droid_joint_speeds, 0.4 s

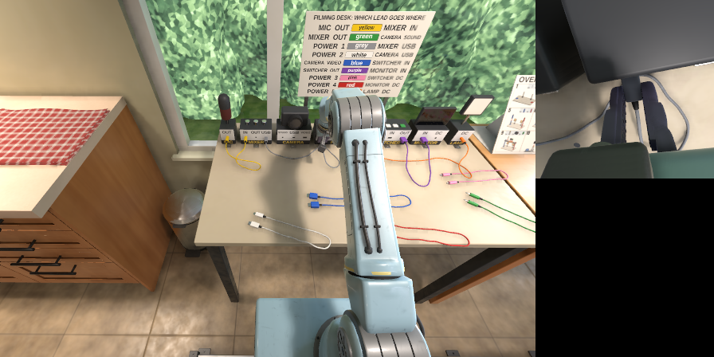R joints -2 57 -10 68 4 42 -22, 772 -32 851, 33 0 -94, -1 -100 0, 16. Torso joints 484. Base. Head 0 49. Camera 17 185 1469, 66 0 -75, 0 -100 0

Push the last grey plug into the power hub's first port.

[0.00, 0.05, -0.01, -0.12, -0.02, 0.08, 0.00, 1.00, 0.000, 0.000, 0.000, 0.000, 0.00, 0.00]
